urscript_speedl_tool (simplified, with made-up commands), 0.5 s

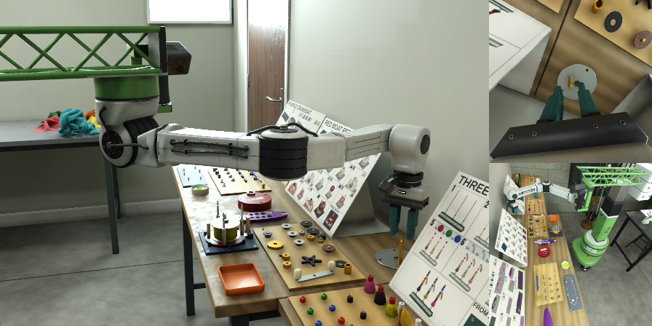R 382 472 1045, 0 100 0, -77 0 63, 30. Base. Camera 564, 0 27 96, 100 1 0

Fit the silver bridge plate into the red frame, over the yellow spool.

speedl(in_tool([-0.003, 0.000, 0.015, -0.01, 0.00, 0.00]), a=5)
rq_move(173)
set_base([0.000, 0.000, 0.000])
